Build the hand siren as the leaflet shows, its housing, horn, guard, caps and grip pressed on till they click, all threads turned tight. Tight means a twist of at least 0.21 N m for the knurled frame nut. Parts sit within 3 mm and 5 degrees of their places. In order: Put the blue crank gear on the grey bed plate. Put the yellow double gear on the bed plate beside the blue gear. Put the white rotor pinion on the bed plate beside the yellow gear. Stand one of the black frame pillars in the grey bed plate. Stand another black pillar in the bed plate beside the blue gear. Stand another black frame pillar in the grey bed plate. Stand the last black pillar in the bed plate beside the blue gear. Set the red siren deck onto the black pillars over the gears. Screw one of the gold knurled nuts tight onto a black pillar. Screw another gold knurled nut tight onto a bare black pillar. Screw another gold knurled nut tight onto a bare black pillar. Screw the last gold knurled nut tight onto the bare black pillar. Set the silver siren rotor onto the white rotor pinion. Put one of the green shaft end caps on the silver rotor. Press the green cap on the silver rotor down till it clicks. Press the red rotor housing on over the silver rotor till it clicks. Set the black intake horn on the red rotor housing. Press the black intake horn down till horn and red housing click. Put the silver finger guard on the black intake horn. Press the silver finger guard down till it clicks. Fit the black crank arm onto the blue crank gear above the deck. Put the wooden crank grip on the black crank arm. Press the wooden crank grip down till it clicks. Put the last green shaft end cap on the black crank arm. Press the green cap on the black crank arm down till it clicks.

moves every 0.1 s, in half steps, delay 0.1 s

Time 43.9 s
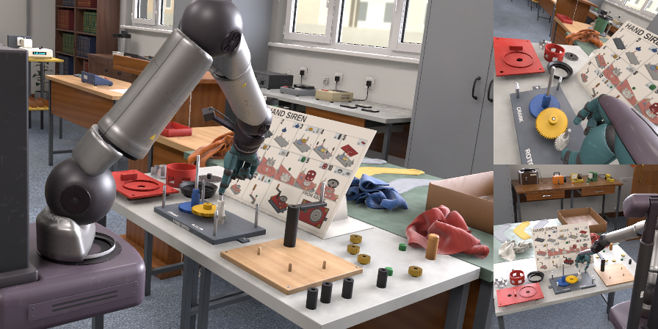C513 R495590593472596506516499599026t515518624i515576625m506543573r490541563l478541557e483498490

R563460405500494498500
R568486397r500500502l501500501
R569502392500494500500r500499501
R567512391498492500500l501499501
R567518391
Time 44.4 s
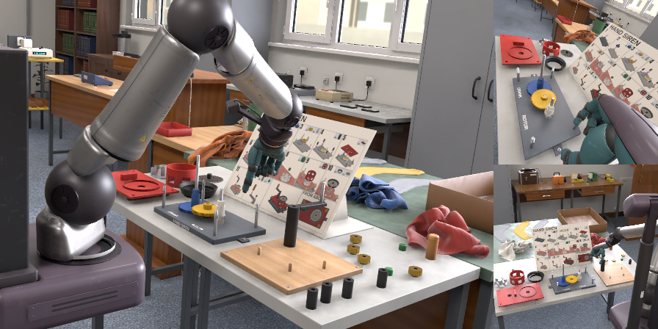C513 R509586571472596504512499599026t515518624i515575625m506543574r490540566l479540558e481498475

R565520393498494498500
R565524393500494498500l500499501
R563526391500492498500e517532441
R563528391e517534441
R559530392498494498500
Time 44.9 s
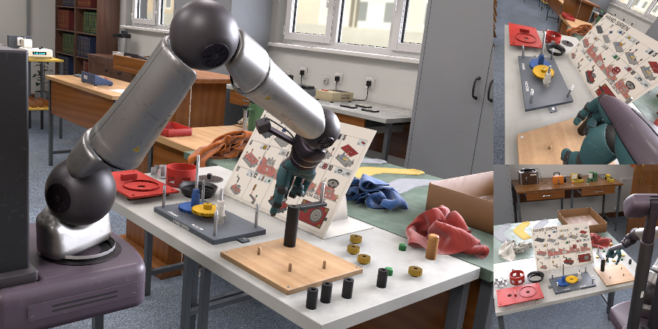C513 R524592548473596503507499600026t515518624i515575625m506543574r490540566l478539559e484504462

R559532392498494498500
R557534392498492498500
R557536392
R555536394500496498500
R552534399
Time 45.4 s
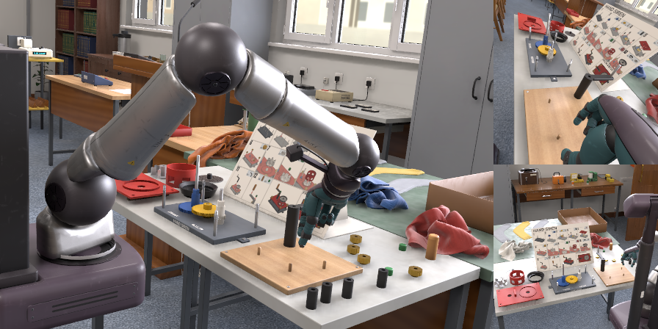C513 R537599524474597501503500600026t515518624i515575625m506543574r490540566l478539559e487512452

R545530410
R539526423
R529524442
R519520461
R509512479
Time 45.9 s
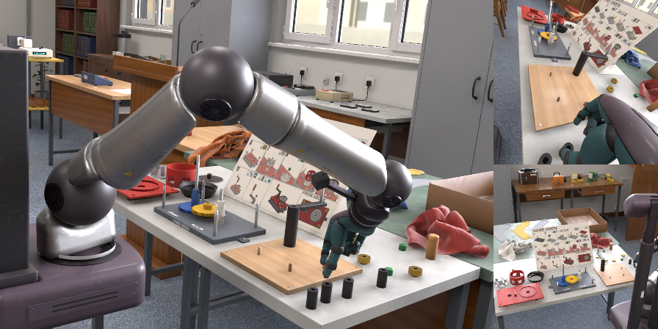C513 R545606508474597501503500600026t515518624i515575625m506543574r490540566l478539559e490518446

R503504492
R500500498
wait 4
R496498502
hold
R496498502
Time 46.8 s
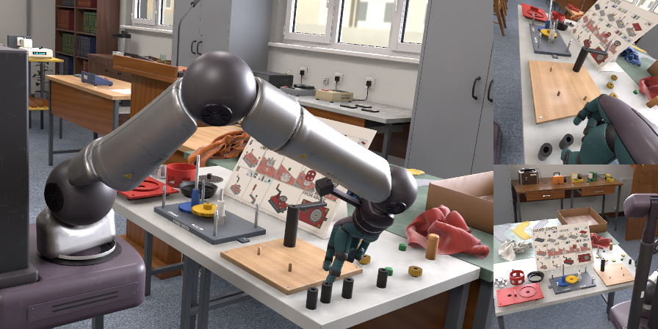C513 R546606507474597501503500600026t515518624i515575625m506543574r490540566l478539559e490519446

hold
hold
R498510500t500505500i500496500
R498522500
R498530498i500496500
R498530498500498502500t500504500i500496500
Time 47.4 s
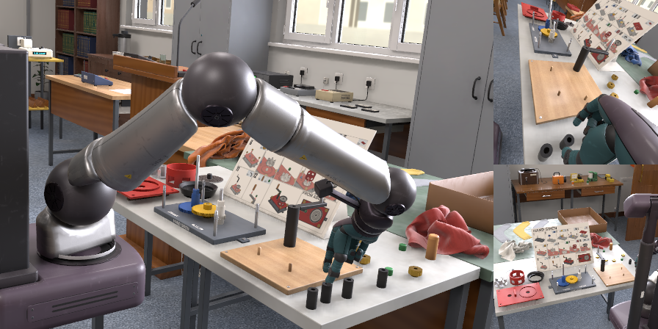C513 R546609508474597501503500600020t515522624i515572625m506543574r490540566l478539559e491520446

R496524499t500504500i500496500
R498518500500500500500i500496500
Rt500504500i500496500
Rt500504500i500496500
Rt500504500i500496500
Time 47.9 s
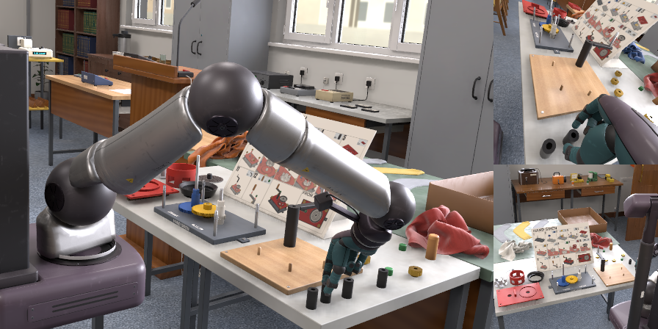C513 R546613507474597501502500600012t516527624i515566625m506543574r490540566l478539559e493522445

Rt500504500i500496500
Rt499504500i500496500
Rt499504500i500495500
Rt500504499i500495499
R496496501t501509497i501491497m500500497r500500497l501501498
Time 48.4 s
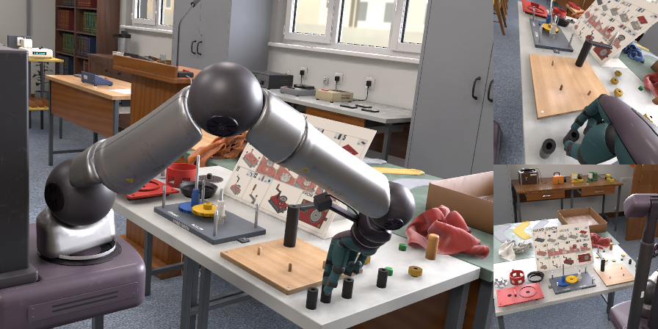C513 R546613507474597501503500600007t515531625i515563626m506543574r490540566l478539559e493522445

R489486509t502514495i502487495
R480474521m500500497r500500497l501501497
R463466541t501512497i502489497m500500497r500500497
R447468559t501507499i501494499m500500497l500500498
R431466577m500500497r500500497l500500498
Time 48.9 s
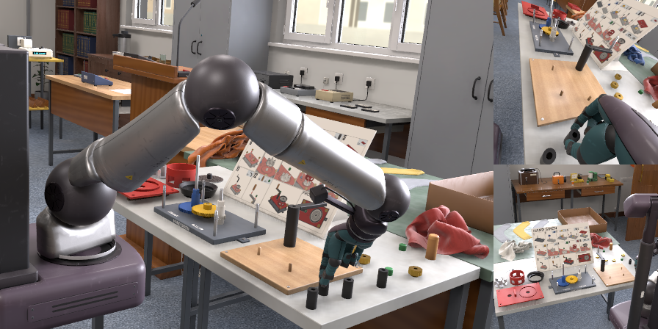C513 R542609512474597501502500600005t515533624i516561625m507544570r490540562l479540556e490517447

R422466588i501493498m500500497l500500498
R417464595m500500497r500501497l500501498
R418464597
R418464597m500501498l500501498
R418466597
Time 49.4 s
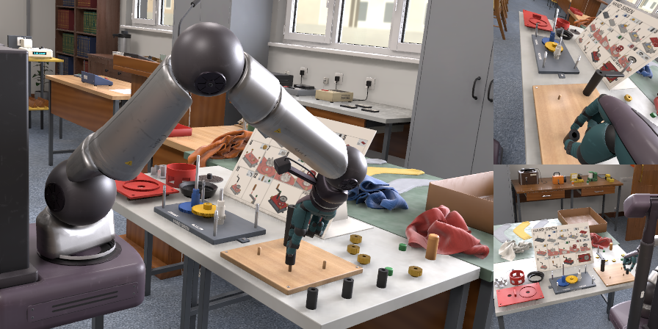C513 R526602531474597500502500600005t515532625i516561626m507544566r490541558l478541553e484507455

R416468597r500502499
R416468597
R416470597
R418470597
R420472597
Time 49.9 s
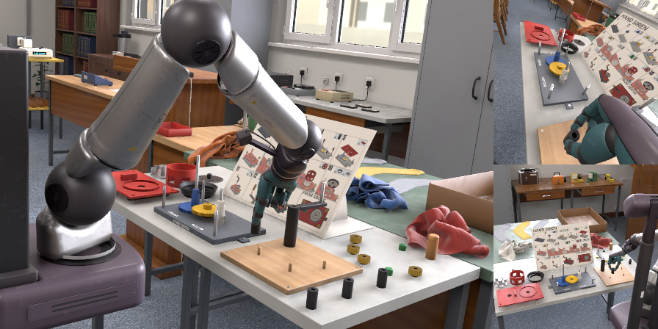C513 R508595553474597500502500600006t515532625i516561626m507545565r490543557l478541552e479499466

R421474593
R428476584
R439480572
R454488554
R467496538
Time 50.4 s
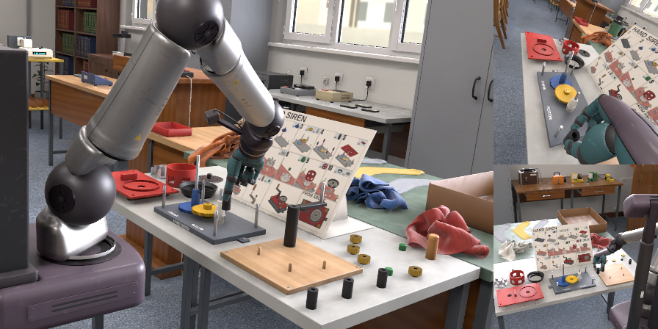C513 R493590572474597500502500600006t515532625i516561626m507545565r490543557l478541552e477495476

R480500521
hold
hold
hold
hold
R500498498
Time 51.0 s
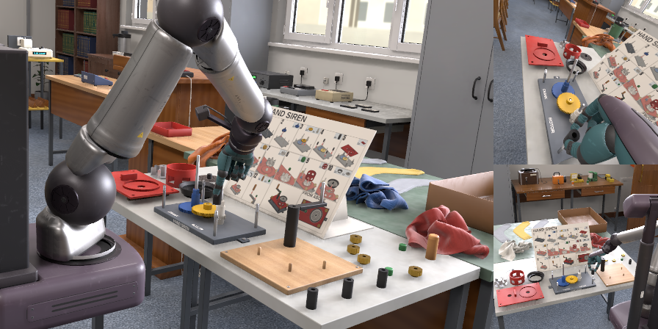C513 R489590576474597501502500600006t515532625i516561626m507545565r490543557l478541552e477495478

R501498496
hold
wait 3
R498504498
R498512498
R498516498
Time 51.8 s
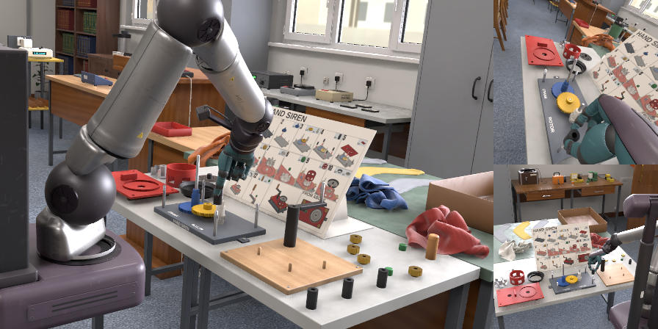C513 R490590576474597501502500600006t515532625i516561626m507545565r490543557l478541552e477495478

R498516498
R498514498
R498514496
R498512498
R498512498
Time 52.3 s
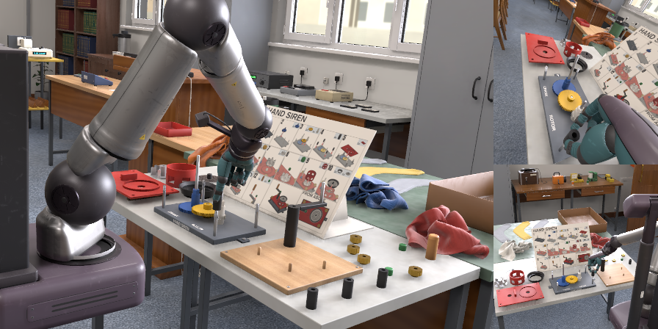C513 R489594576474597501502500600006t515532625i516561626m507545565r490543557l478541552e480497478

R498516498
R498522498
R500528498
R500534498
R500540498
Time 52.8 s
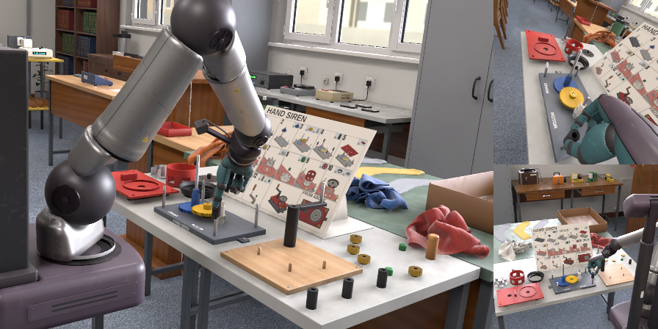C513 R489599576474597501502500600006t515532625i516561626m507545565r490543557l478541552e483499479

R498544498
R498542498
R498536498
R500528498
R500520498
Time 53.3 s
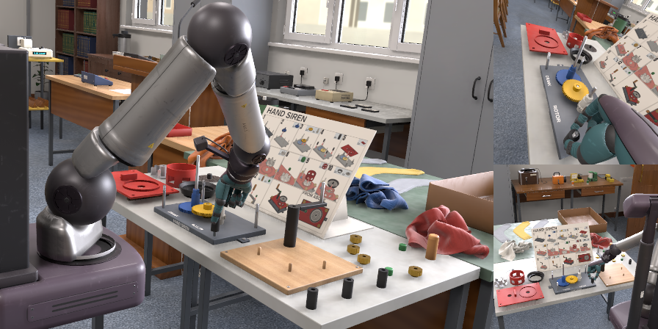C513 R489608576474597501503500600006t515532625i516561626m507545565r490543557l478541552e489503481

hold
R498504498
hold
hold
Rt501505498i500495498
R500498498t500502500i500498500
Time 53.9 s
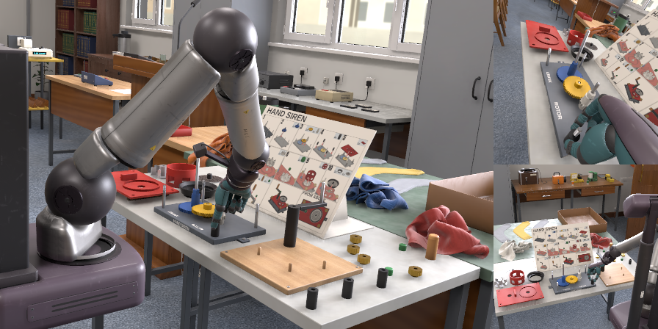C513 R489610576474597501502500600006t516532625i516561625m507545565r490543557l478541552e490504481

Rt500499500i500501500
R500494498t500497500i500503500
R502480498t500495500i500505500
R505460495t500486500i500514500m500498503r500499502l500500502
R518442484t500489500i500511500m500499505r500497504l500500503
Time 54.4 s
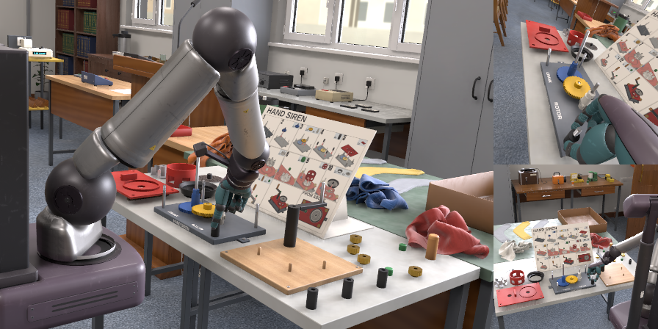C513 R490608575474597501503500600012t516528625i516566626m507545565r490543557l478541552e489503481

R536438469m500500506r500497504l500499504
R562450452t499498500m500500506r500498504l501498505
R583466437r500500502
R593478426500496500500r500500502l501499503
R597486419500494498500r500500502
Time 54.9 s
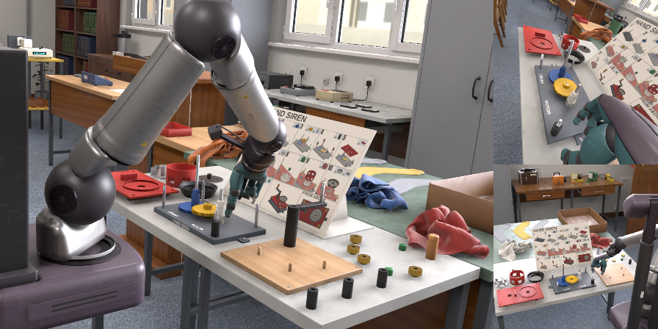C513 R501598567474597501503500600026t515518625i515575625m507543573r490540563l479539558e484501471

R592492412499492496500m499500501r500500502
R585498405499492494500
R574502398501492492500r500501501
R567508393501490492500r500501501
R559512390501490494500
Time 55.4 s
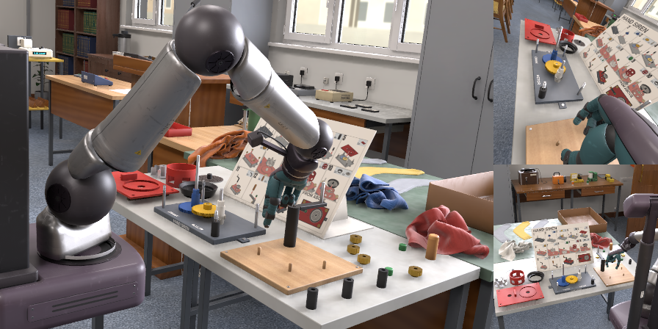C513 R520597547478598500497499600026t515518625i516576626m506543574r490540565l479539559e485505460

R550516385499490494500
R544520384499492494500
R538522382499492492500
R536522385499492494500
R532522387499490494500e492528451
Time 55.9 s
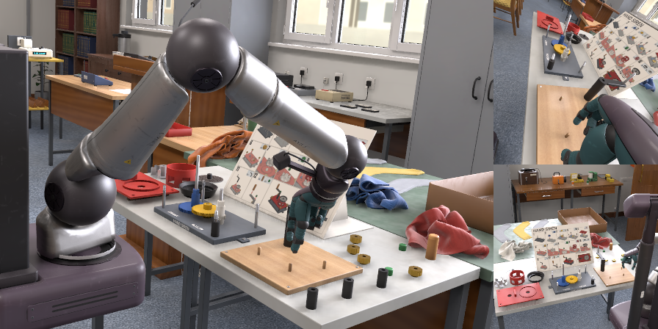C513 R531601522483599499490499599026t515518625i516576626m506543574r490540566l479539559e483510449

R530520399499492494500e494528456
R525518414499494496500
R518516435
R512514454
R505510475
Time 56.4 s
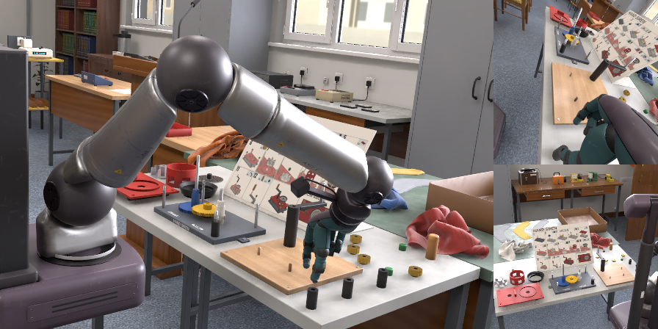C513 R538605502486599498485500599026t515518625i516576626m506543574r490540566l479539559e482515441

hold
hold
hold
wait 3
R496500502
hold
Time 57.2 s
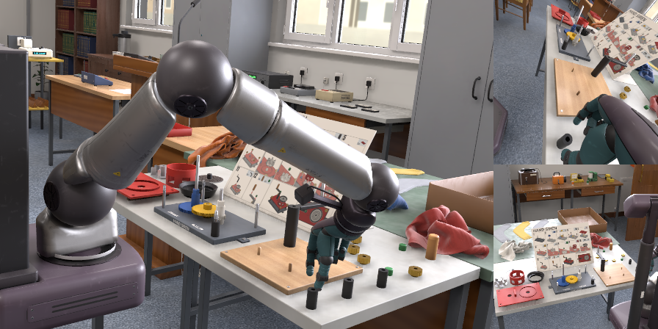C513 R538606500486599498485500599026t515518625i516576626m506543574r490540566l479539559e482516441

hold
hold
R498510500t500507500i499495500
R498522498500500498500
R500530498i499495500
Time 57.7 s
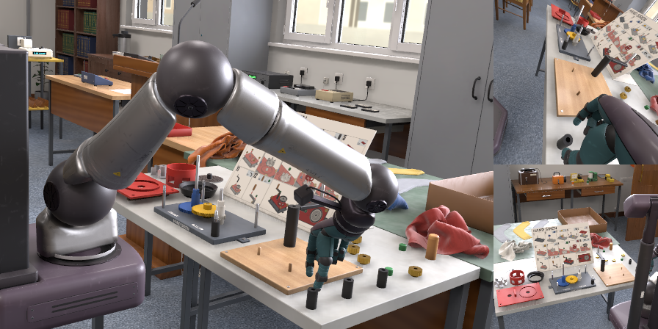C513 R538608500486599498485500599020t515523625i515573626m506543574r490540566l479539559e483516440

R500528498t500506500i500494500
R500522500t500505500i500494500
R498516500t500506500i500494500
Rt500505500i500494500
Rt500506500i501494500
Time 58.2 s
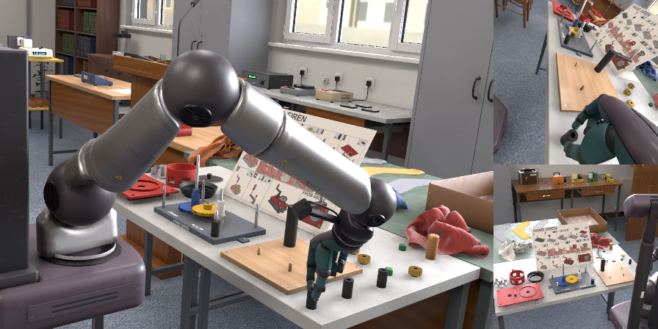C513 R538613500486599498485500599008t515531625i515565626m506543574r490540566l479539559e485519440

Rt500506500i501493500
Rt500504498i500495498
Rt501510496i501489496m500500498r500500498l500500498
Rt501516494i502485494m501500497r500500497
Rt501517494i502485495l501500497
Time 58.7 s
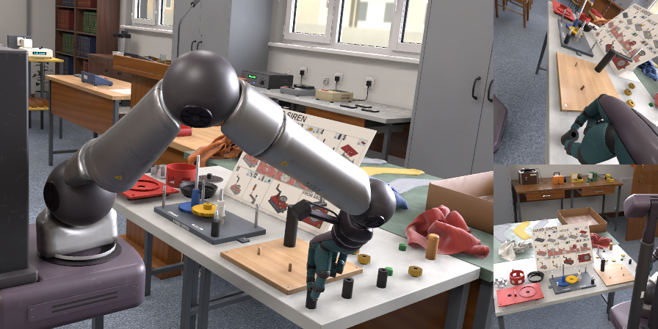C513 R538613500486599498485500599005t515533624i515561625m506543573r490540564l479539558e485519440

R496498502m500500497r500500497
R491486511t501516495m500500497r500500497l501501497
R481472523i503485495m500500497
R465464545m500500497r500500497l500500498
R450464567m500500497l500500498
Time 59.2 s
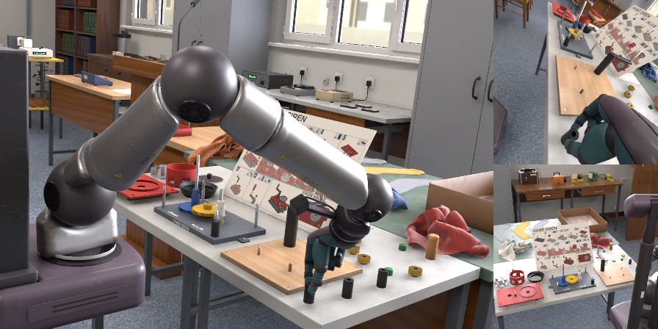C513 R536610503487599498485500599004t516533624i516562625m507544568r491540560l479540554e483516441

R436464587m500500497r499501497l500500498
R428462598
R424460602m500500497l500501499
R423460605
R423462605m500501498r500501499l500501499
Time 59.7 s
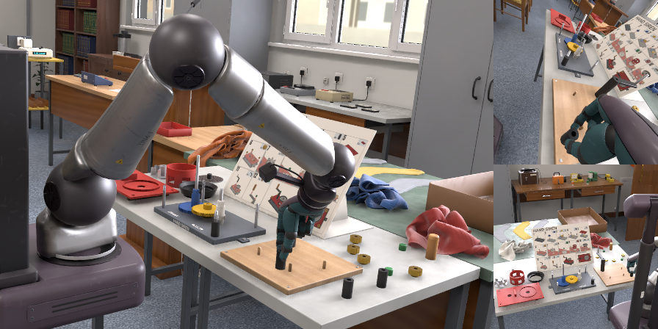C513 R521602524487599498485500599004t516533624i516562626m507544564r490541557l479541552e478506449

R423462605
R423462605
R423464607r500501499l500501499
R423466607
R423470607
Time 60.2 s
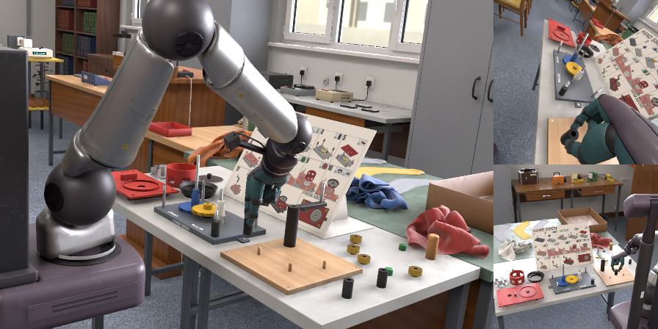C513 R505594547487599497485501599005t516533624i516562626m507545563r490542556l478542551e474498461

R421472607
R423474607
R423476607
R423480609
R423482609
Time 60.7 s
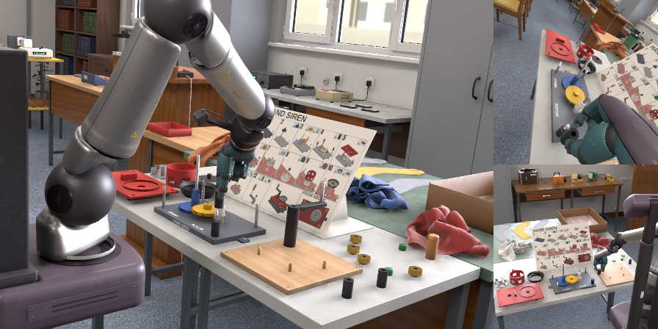C513 R488588571487599497485501599005t516533624i516562626m507545563r490542556l478542551e472493475

R423484609
R423488609
R423490609
R421492609t502515495r500501500
R423492609
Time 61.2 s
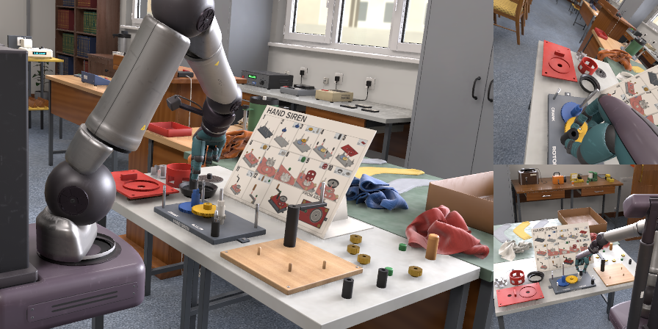C513 R471586595486599497485501599005t516533624i516562626m507545563r490543556l478542551e473493494

R423492607
R426492604
R433498591
R443508576
R462522549
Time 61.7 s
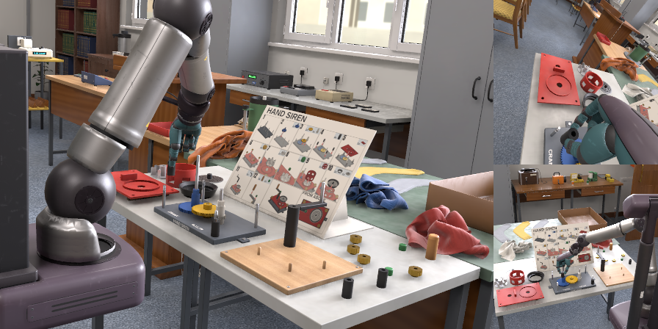C513 R456586617486599497485501599005t516533624i516562625m507545563r490543556l478542551e470495513

R479530527
R493524507
hold
hold
hold
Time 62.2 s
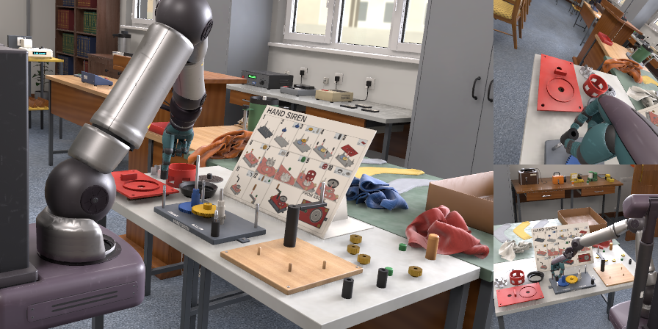C513 R454590621487599498485500599005t516533624i516562625m507545563r490543556l478542551e471497517

R500498498
hold
R501504496502500498500
R501510494
R501514494504500498500
R501514496
R501514496504500499500
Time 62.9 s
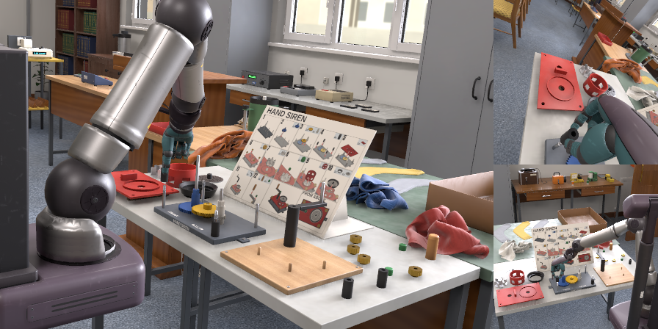C513 R454592621488599499485499599005t516533624i516562625m507545563r490543556l478542551e471497518

R501512496
R499512496
R499512496
R500516498
R500520498
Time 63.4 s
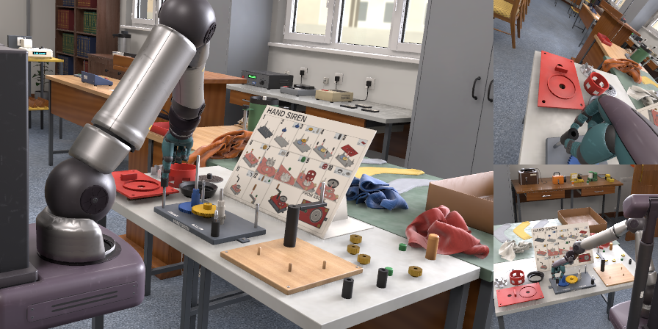C513 R454596620488599500485498599005t516533624i516562625m507545563r490543556l478542551e472498519

R500528498
R500534498
R500540498
R499544496
R499540496
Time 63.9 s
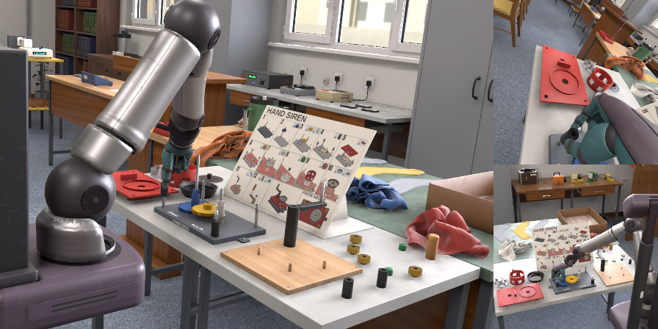C513 R454603621488599500485498599005t516533624i516562625m507545563r490543556l478542551e475501522

R498536496
R500526498
R500520498
R500512498
hold
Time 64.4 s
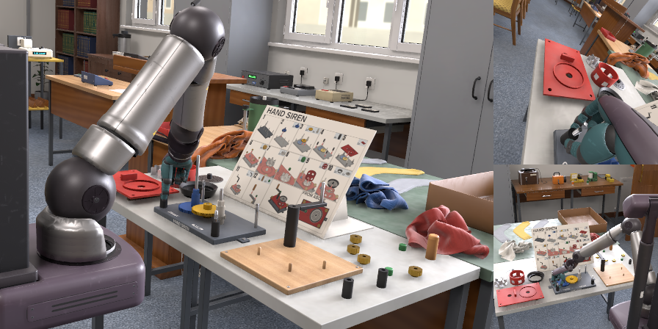C513 R454610620488599500485498599005t516533624i516562625m507545563r490543556l478542551e476504525

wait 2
R500498498t501508498i501492498
Rt500499500i500499500
Rt500498500i500502500
R500494498t500496500i500504500
R499476496t500490500i500510500m500499503r500499502l500499501
R501452496t499487500i499512500m500500506r500500504l501497503
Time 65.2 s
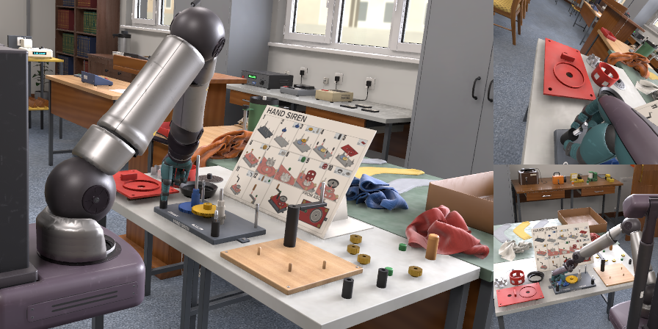C513 R454609620488599500485498599012t516528624i516567626m507544564r490543556l478542551e476503525

R503424494t499490500i499509500m500499507r500499504l500498504
R507406491i499504500m500500506r500498506l501499506
R516388482m500500505r500498505
R525380471r500500503l501500504
R541382457r500500502l500500502
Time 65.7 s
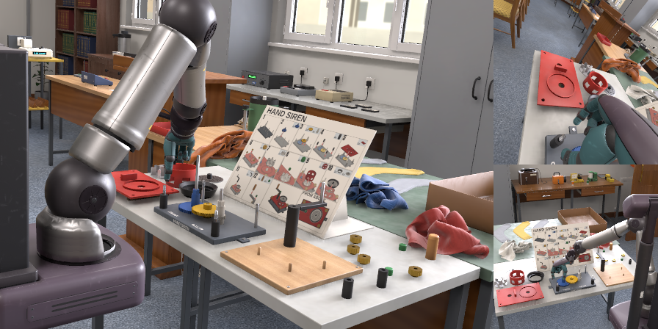C513 R456589618488599501486498599026t515518624i515576626m507544573r490541564l479540558e471496513

R555394443m500500501r500500502
R569418427l500499501
R580440413r500499501
R587468404
R592486402498498502500
